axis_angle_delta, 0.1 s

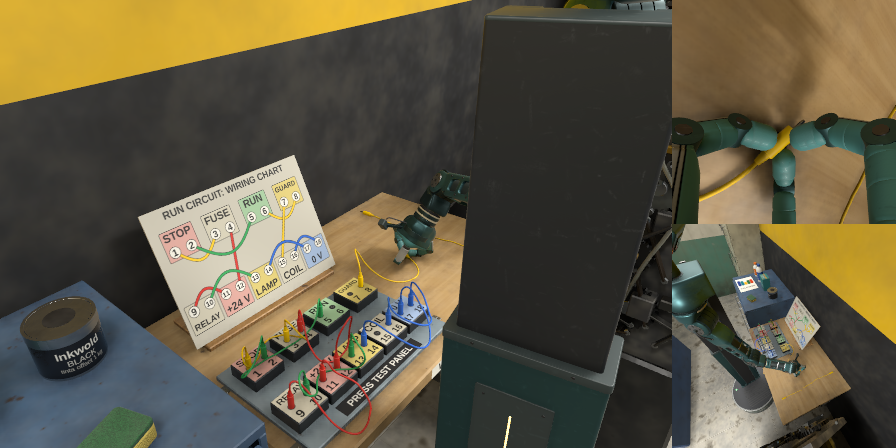R 315 411 5, 25 44 -86, 97 -4 26, 13, tips 0 -15 135, 12 7 136, -13 7 136. Base. Camera -763 -89 757, 73 48 -48, 53 -85 -4

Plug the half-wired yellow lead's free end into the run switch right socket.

position: 0.0 -0.1 0.2; rotation: -0.52 0.73 -0.45 0.1; gripper: 0.0; thumb: 0.0 0.2 -0.1; index: -0.4 -0.2 -0.2; middle: 0.3 -0.1 -0.2
base: 0.0 0.0 0.0
